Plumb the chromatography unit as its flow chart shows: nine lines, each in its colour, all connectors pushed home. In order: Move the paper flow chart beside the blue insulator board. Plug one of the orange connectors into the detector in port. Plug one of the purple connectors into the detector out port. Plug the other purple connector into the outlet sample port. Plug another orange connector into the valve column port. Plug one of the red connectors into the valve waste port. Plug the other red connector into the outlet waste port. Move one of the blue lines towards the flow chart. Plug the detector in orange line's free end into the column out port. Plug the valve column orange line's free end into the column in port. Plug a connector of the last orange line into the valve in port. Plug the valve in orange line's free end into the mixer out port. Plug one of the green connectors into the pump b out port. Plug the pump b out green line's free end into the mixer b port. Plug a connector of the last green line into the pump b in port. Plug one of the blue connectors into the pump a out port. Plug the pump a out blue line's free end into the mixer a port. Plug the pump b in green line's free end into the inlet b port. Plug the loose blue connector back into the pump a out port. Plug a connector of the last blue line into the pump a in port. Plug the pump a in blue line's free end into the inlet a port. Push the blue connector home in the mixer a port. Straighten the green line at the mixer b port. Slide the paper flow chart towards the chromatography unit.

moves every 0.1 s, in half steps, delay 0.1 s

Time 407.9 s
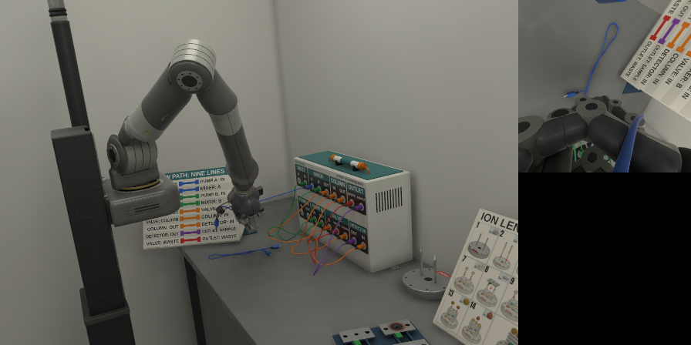C514 R474638636494583556456448573000t500487672i530451553m500500682r470450553e461503539

R510486514485506493500t500517495
R515482517481506492500t500518494
R517476519479508492500t500517495i500540472m500501341
R519472520479510492500t500518494i500536474m500491343
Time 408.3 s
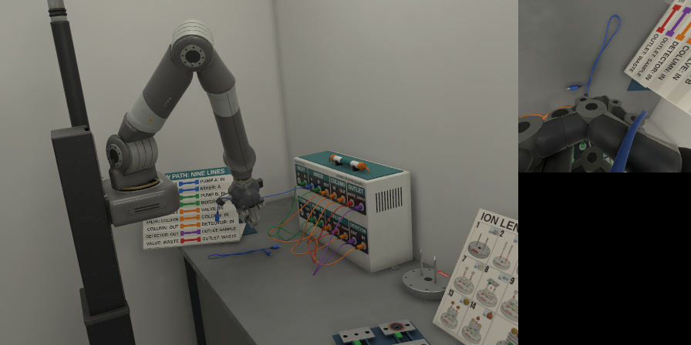C514 R477635639501589546457459580000t500487672i530451553m500500682r470450553e460491556

R521468520480510490500t500517495i500534475m500488344
R521466518478508490500t500518494
R521464518478506490500t500517495m500487345
R521462518480506490500t500518494
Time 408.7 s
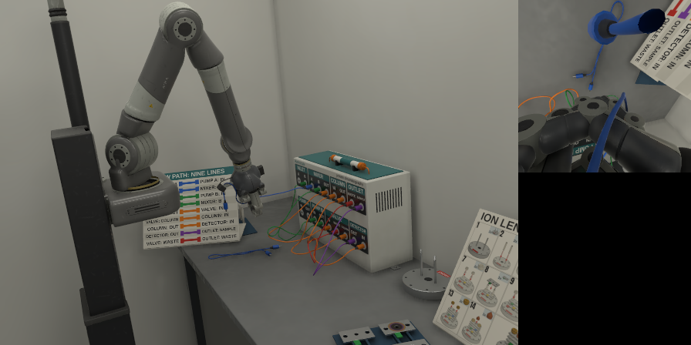C514 R482628643510595530460476588000t500487672i530451554m500500682r470450553e451476582

R521460516481506490500t500517495e440470570
R522458512481504490500t500518494e443476554
R522458512480504488500t500517495e446482547
R522458514480504488500t500518494e454486538
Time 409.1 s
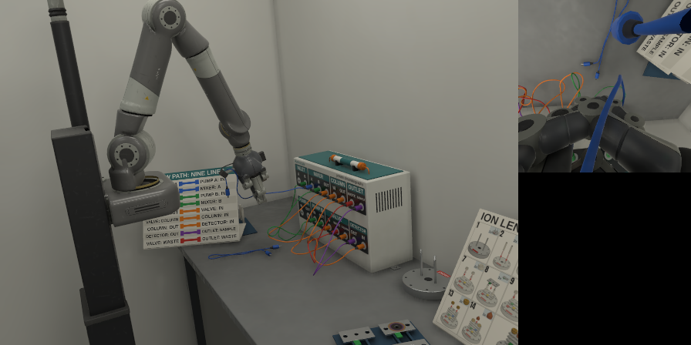C514 R487619646518597517463491592000t500487672i530451554m500500682r470450553e437469598

R522458514481504490500t500517495e461490531
R522458512481504490500t500518494e469494525
R520460512481504490500t500517495e478496518
R520462512481504490500t500518494
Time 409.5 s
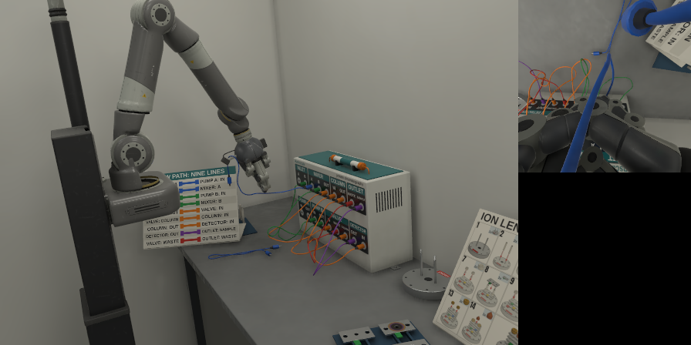C514 R492610649526596502465507594000t500487672i530451554m500500682r470450553e428466604

R516470511485502491500t500517495
R513476509489502494500t500517494m500488345
R509484504491502496500t500516494m500489345
R506490503
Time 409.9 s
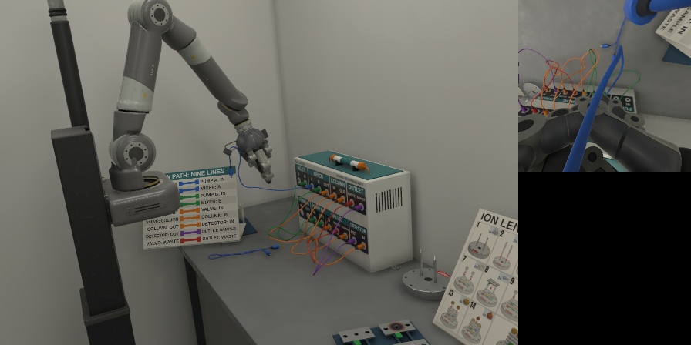C514 R495603650532595492468519593000t500487672i530451554m500499682r470450553e426466607

Rt500515494m500490345
R500498500t500516493m500492346
Rt500515494
Rt500516493m500494347
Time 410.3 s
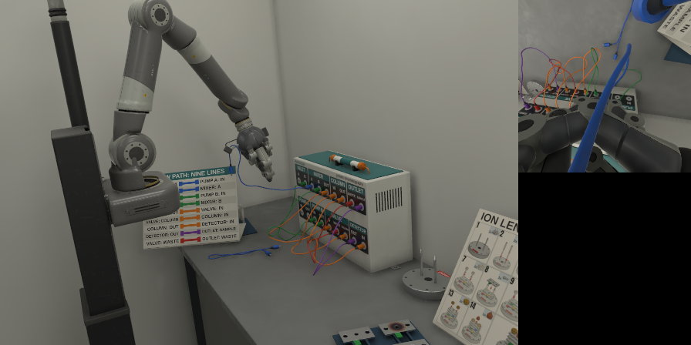C514 R496602651532594491468520593000t500485671i530451554m500498680r470450553e426466608

R500500500498500500500t500515495m500495347
Rt500516492m500496348
Rt500516493m500497348
Rt500513495m500499349
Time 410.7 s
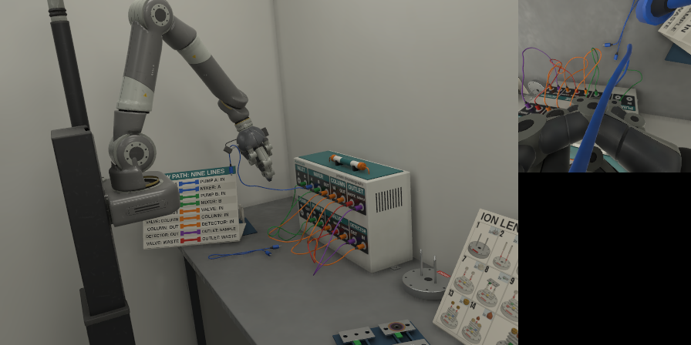C514 R496602651532594490468521592000t500483669i530451554m500496679r470450553e426466608

Rt500512495m500500349
Rt500511497
R502500500 B499500500
R504500501 B498500500
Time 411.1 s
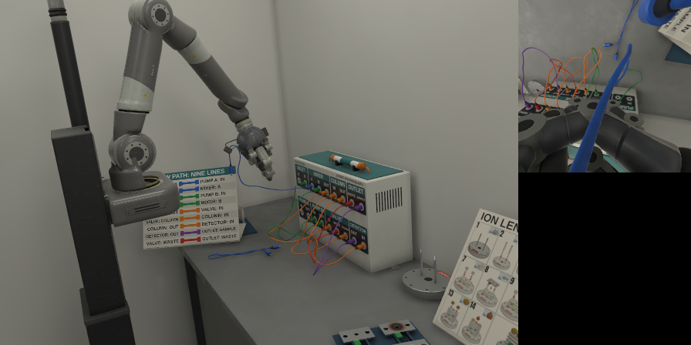C514 R496602651532594490468521592000t500479668i530451554m500492677r470450553e426466608

R507500503t500514498 B496500500
R509500504 B494500500
R513500507 B493500500
R515498507 B492500501
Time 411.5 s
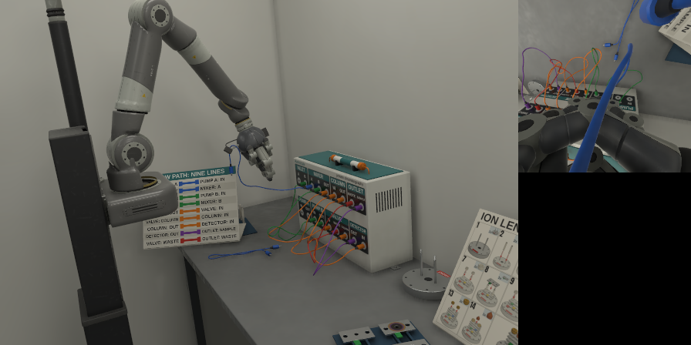C514 R496603651532594490468521592000t500479668i530451554m500492677r470450553e426467608

R517500507 B490500501
R519500508 B489500500
R521498508 B488500500
R524500511 B487500500
